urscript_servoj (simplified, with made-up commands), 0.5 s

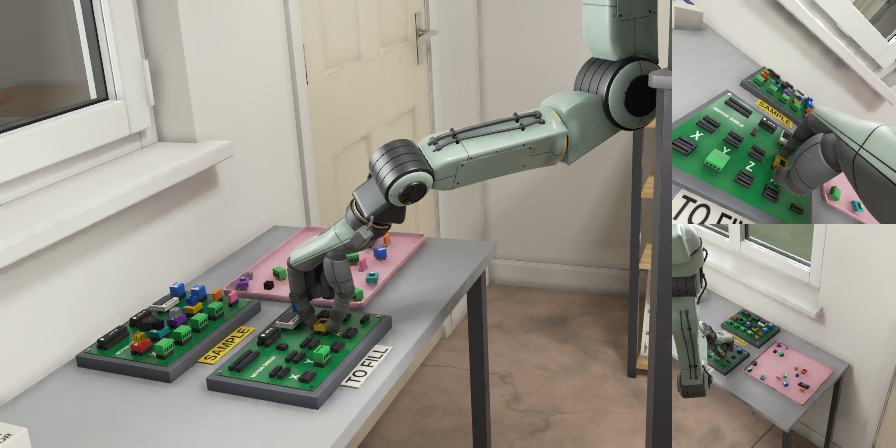R joints -70 -9 95 -32 -62 58, 305 357 41, 3 1 -100, 93 36 4, 3, tips 20 41 148, 21 74 150, 8 54 76, -13 52 67. Torso joints 770. Camera -623 1045 576, 75 -58 -32, -64 -77 -9
servoj([-1.2137, -0.1494, 1.6519, -0.5665, -1.0890, 1.0097])
rq_move(248)
set_thumb([0.020, 0.041, 0.148])
set_index([0.021, 0.074, 0.150])
set_middle([0.008, 0.054, 0.076])
set_ring([-0.013, 0.052, 0.067])
set_torso([0.770])

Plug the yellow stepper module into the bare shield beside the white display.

servoj([-1.2154, -0.1505, 1.6672, -0.5636, -1.1062, 0.9992])
rq_move(240)
set_thumb([0.019, 0.039, 0.148])
set_index([0.021, 0.076, 0.150])
set_middle([0.008, 0.053, 0.076])
set_ring([-0.013, 0.051, 0.068])
